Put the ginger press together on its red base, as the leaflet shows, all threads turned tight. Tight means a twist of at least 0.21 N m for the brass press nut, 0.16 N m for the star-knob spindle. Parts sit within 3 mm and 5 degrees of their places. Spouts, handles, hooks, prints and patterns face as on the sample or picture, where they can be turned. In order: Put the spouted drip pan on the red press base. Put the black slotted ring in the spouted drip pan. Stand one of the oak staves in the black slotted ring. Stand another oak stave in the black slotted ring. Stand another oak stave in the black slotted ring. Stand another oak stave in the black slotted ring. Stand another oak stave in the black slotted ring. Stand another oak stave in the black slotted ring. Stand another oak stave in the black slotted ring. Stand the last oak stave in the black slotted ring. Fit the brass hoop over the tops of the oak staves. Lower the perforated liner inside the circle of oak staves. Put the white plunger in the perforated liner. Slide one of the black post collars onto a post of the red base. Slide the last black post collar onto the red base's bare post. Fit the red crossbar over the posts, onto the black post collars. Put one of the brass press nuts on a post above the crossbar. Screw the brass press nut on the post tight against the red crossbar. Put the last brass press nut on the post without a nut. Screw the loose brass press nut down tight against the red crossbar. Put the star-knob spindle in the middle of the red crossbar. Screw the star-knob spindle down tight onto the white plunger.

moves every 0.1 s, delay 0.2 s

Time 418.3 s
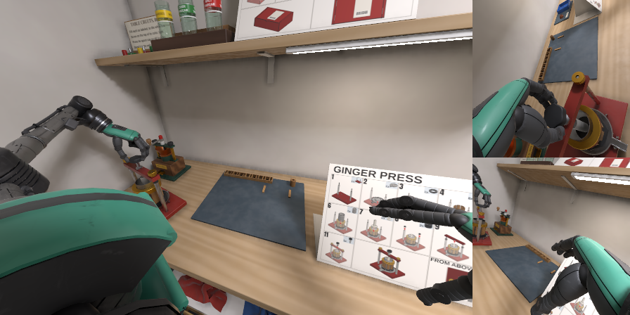C529 R560564287452577542487447584096t515488623i521606624m504606625r487607622l472604602e607555167 L399569384499600500402499482040t517482625i524427626m506427626r490459556l478458551e400535307 E546526

L499500499t499502500i500497500m500497500
Lt499504500i500495500m500495500r500500502l500501501
Lt499503500r500501506l501503503
Lr500501505l501503504
L500500500500494500500l501501505
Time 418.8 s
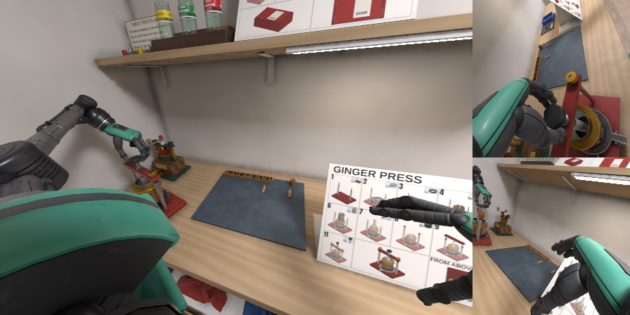C529 R560564287452577542487447584096t515488623i521606624m504606625r487607622l472604602e607555167 L399569384499600500401499489048t516485625i524422626m507422626r490459557l478459552e401535309 E546526

L500499500500484500500r500500502l500500504
L499499499500471500500r500500502
L499499499500460500500r500500502l500500502
L500500499501454500500r500500502l500500502
L500500500501452500500r500500502
